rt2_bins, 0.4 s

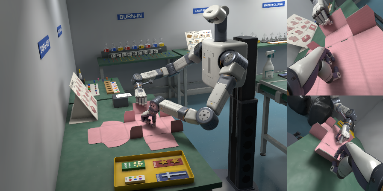R 496 -232 849, 0 22 -98, -1 98 22, 0, tips 18 34 107, 20 49 106, 7 44 67, -10 41 62, -21 39 55. L 501 -25 799, 3 -6 -100, -35 94 -6, 10, tips 17 -29 106, 18 -64 107, 6 -43 75, -10 -40 66, -21 -39 60. Base. Camera 815 1592 1544, -16 -94 -31, -98 19 -7

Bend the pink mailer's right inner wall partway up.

0 128 133 148 128 128 128 255 128 129 127 128 127 127 128 128 126 128 128 127 128 129 127 128 128 128 128 128 128 224 128 128 128 128 128 128 128 128 128 128 128 128 128 128 128 128 128 128
